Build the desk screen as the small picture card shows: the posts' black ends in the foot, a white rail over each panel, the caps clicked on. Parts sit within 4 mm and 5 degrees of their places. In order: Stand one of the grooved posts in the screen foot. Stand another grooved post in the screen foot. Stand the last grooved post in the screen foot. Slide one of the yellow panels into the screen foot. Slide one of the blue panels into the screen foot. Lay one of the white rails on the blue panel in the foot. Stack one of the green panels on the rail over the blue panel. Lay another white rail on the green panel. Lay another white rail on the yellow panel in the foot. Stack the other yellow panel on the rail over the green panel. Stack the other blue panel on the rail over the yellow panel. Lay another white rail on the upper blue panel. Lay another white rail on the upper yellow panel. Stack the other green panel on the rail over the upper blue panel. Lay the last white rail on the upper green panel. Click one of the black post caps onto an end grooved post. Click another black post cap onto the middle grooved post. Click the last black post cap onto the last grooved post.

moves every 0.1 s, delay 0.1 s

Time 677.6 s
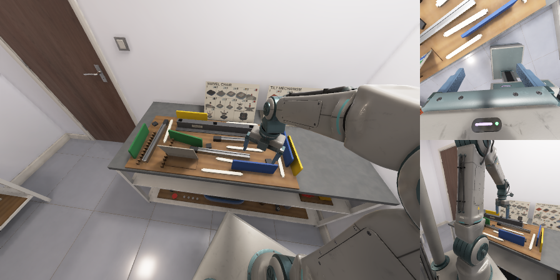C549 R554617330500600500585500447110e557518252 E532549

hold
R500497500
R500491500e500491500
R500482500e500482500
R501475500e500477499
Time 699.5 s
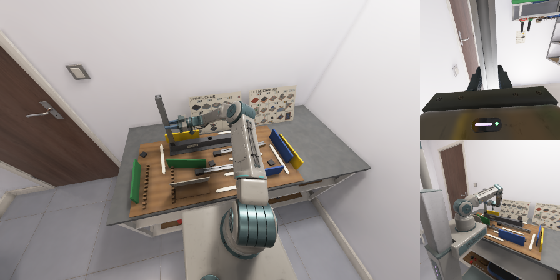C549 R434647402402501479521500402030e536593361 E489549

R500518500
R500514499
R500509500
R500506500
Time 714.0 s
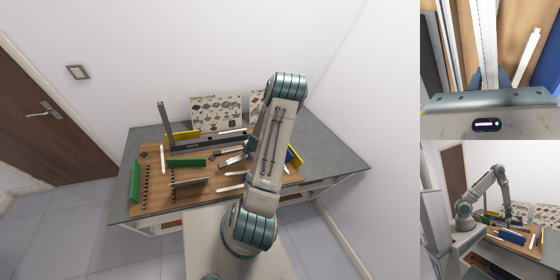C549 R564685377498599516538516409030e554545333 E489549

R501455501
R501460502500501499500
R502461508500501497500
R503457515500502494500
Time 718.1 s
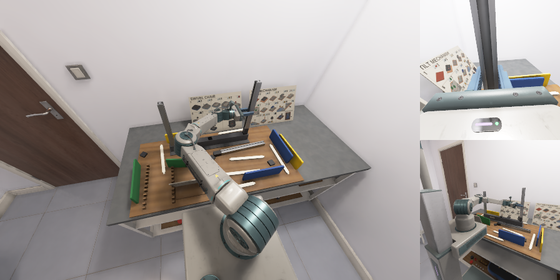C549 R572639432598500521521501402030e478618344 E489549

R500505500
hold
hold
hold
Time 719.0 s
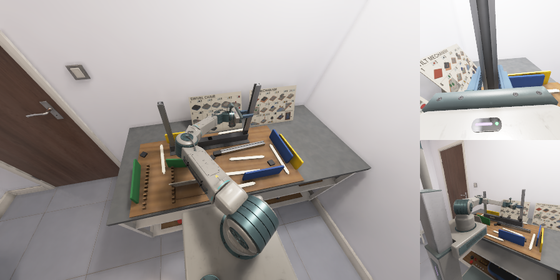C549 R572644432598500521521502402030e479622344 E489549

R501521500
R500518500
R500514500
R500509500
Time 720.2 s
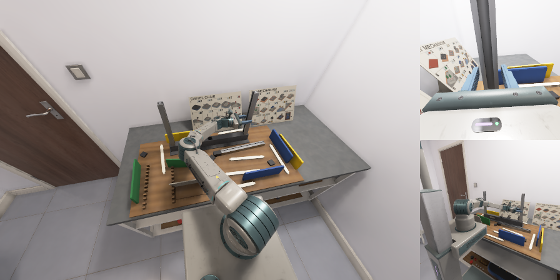C549 R572655432598500521521502402046e481628344 E489549

R498500499
R493500499
R484500497
R474500495
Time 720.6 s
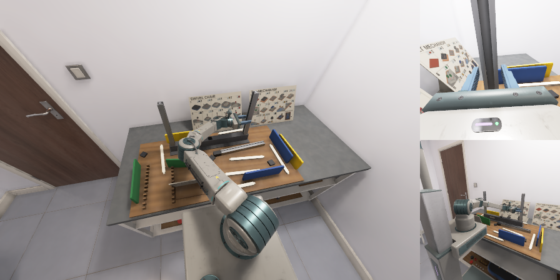C549 R569655432598500521521502402046e479628343 E489549

R471500494500500501500
R476500494500501502500
R483501495499501504500
R488504495498502508500
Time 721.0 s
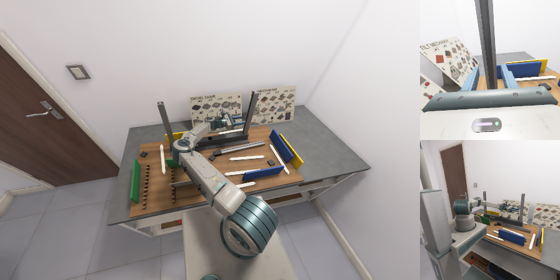C549 R559655429598503521520502402046e474625339 E489549

R490506493498502512500
R492507491498503516500
R493509490497503518500
R494510489497503519500
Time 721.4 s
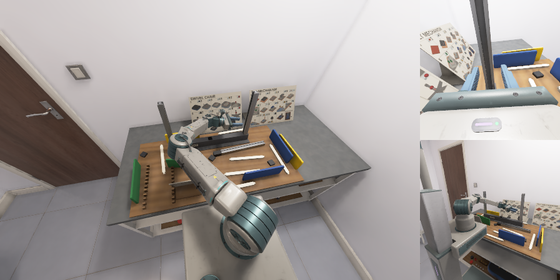C549 R555658426596524517517502401046e472613339 E489549

R495511489497503519500
R496511489497503519500
R497511489497503519500
R497512488498503519500
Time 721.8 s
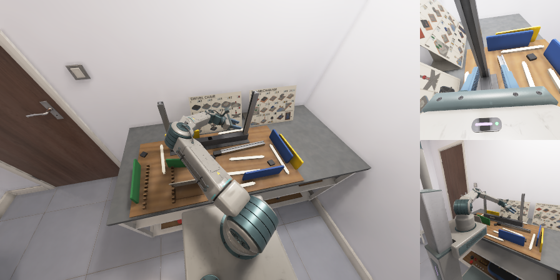C549 R553663421586549512513501401046e475597340 E489549

R498512488498503519500
R498512488498502519500
R499511488498502520508
R499512488498502520500
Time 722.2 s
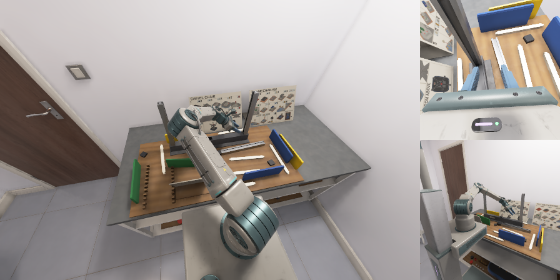C549 R553668416570571507509501400047e483583342 E489549

R500512489498502519500
R500512489498501519500
R500511490499501519500
R501511490499501520500
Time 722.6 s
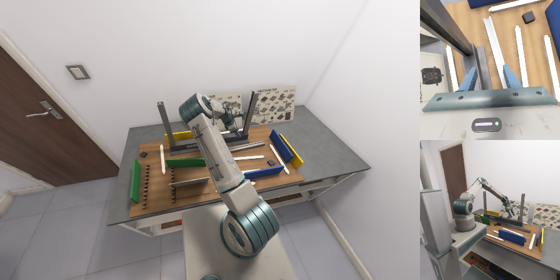C549 R553673412549587504507501400054e497570345 E489549

R501512490499501520500
R501511491499500520500
R500511491498500519500
R500510492498499519500
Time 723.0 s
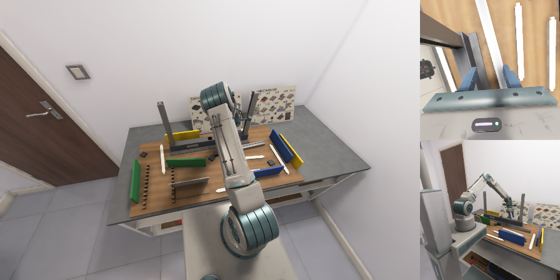C549 R553678408523597502507500400054e515562347 E489549

R500510494499499520500
R500509494499498520500
R499509494498498519500
R498509495498497519500
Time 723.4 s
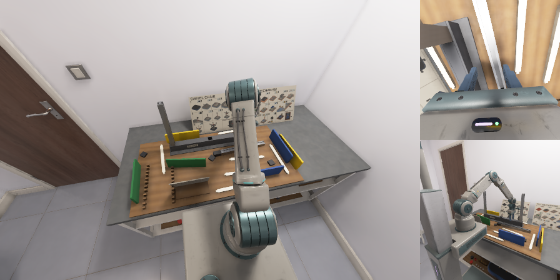C549 R553682405496600500509500400054e535560348 E489549

R499508496498497519500
R500507496498497519500
R499507496498497519500
R497507497497496519500
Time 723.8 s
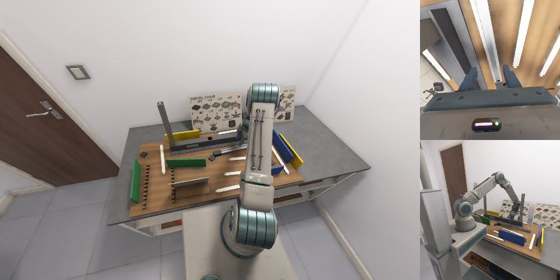C549 R552685404470595496514500401054e552565349 E489549

R497507497497495519500
R498507498497495519500
R499506498497496518500
R499505498496496517500
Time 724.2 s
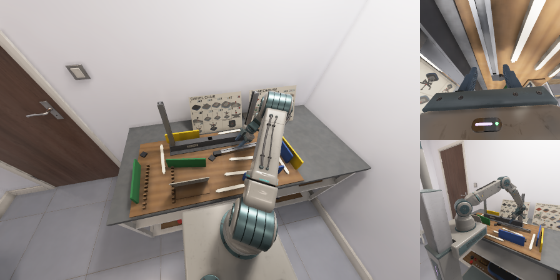C549 R551687403447584488521500402054e565576351 E489549

R498506498497496515500
R498506498497496512500
R499506499498497509500
R499506499498498506500
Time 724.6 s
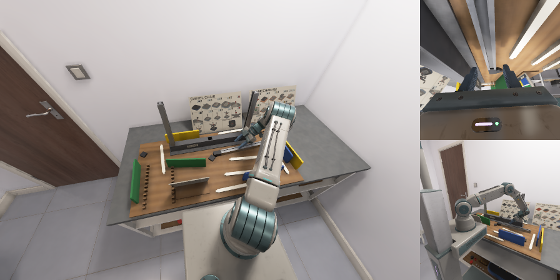C549 R551690402434573482527500404054e572587352 E489549

hold
R499502500500500501500
hold
hold
